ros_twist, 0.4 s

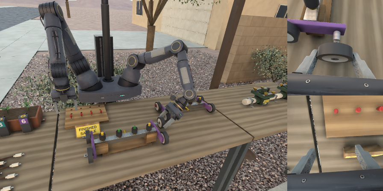R 352 -295 130, 0 1 -100, -2 100 1, 82. L 524 210 58, 0 -71 -71, -100 1 0, 69. Base. Camera 1186 -211 641, -81 35 -47, 37 93 6

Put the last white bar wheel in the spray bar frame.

right_twist: {linear: {x: 0.000, y: 0.000, z: 0.000}, angular: {x: 0.00, y: 0.00, z: 0.00}}
right_gripper: {position: 0.082}
left_twist: {linear: {x: -0.001, y: -0.024, z: -0.001}, angular: {x: 0.00, y: 0.00, z: 0.00}}
left_gripper: {position: 0.059}
cmd_vel: {linear: {x: 0.000, y: 0.000}, angular: {z: 0.000}}
